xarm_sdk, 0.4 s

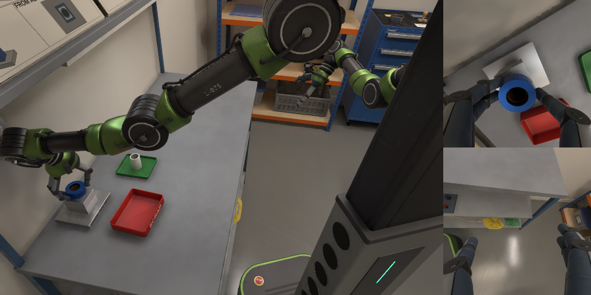R 652 -160 124, 42 44 -79, 89 -38 26, 126, tips 0 -75 146, 12 74 147, -12 74 147. L 281 774 102, 0 0 -100, 53 -85 0, 51, tips 0 36 145, 12 -32 146, -12 -33 147. Base. Camera -391 482 796, 73 -19 -66, -24 -97 2
right.set_servo_cartesian([652.5, -159.7, 124.3, 161.8, -33.3, 77.3])
right.set_gripper_position(850)
right.move_thumb(0.0, -74.8, 145.6)
right.move_index(11.5, 73.6, 146.7)
right.move_middle(-11.5, 73.6, 146.7)
left.set_servo_cartesian([280.8, 774.3, 102.3, 179.9, -0.1, 32.2])
left.set_gripper_position(346)
left.move_thumb(0.0, 35.8, 145.4)
left.move_index(11.5, -32.3, 146.5)
left.move_middle(-11.5, -32.8, 146.9)
base.move(0.0, 0.0, 0.0)

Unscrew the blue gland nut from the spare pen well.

right.set_servo_cartesian([651.9, -160.1, 124.7, 161.7, -33.4, 77.4])
left.set_servo_cartesian([279.5, 773.6, 103.5, 180.1, 0.2, 77.9])
left.set_gripper_position(215)
left.move_thumb(0.0, 4.2, 134.3)
left.move_index(11.5, -8.2, 139.5)
left.move_middle(-11.5, -8.2, 139.6)
base.move(-0.1, 0.0, 0.0)
